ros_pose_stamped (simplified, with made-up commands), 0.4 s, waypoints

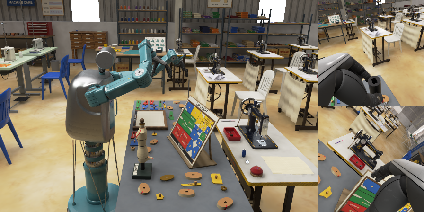R 473 8 427, 0 0 -100, 100 0 0, 96, tips 15 -12 123, 21 106 124, 4 106 125. L 696 445 357, 57 -1 -82, -3 -100 -2, 10, tips 15 -30 124, 16 -64 126, 6 -45 62. Base. Camera 409 -1819 854, 3 94 -33, 100 -3 1
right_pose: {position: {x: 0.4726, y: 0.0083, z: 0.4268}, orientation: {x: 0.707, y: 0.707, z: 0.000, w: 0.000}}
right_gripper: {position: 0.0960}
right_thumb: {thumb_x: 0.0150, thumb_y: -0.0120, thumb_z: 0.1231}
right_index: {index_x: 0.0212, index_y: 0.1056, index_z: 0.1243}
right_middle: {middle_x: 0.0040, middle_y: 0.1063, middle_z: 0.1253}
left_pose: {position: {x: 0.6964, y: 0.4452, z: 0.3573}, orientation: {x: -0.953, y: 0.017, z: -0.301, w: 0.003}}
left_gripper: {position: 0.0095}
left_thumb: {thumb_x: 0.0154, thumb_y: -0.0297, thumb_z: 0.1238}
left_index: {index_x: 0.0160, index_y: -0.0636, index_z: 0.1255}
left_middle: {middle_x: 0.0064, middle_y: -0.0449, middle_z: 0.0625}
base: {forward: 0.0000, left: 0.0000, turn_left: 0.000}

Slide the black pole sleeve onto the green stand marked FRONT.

right_pose: {position: {x: 0.4724, y: 0.0079, z: 0.4271}, orientation: {x: 0.707, y: 0.707, z: 0.000, w: 0.000}}
left_pose: {position: {x: 0.7137, y: 0.4391, z: 0.3455}, orientation: {x: -0.953, y: 0.017, z: -0.301, w: 0.003}}
left_gripper: {position: 0.0000}
left_thumb: {thumb_x: 0.0162, thumb_y: -0.0396, thumb_z: 0.1215}
left_index: {index_x: 0.0173, index_y: -0.0531, index_z: 0.1226}
left_middle: {middle_x: 0.0065, middle_y: -0.0449, middle_z: 0.0624}
base: {forward: 0.0002, left: -0.0006, turn_left: 0.000}
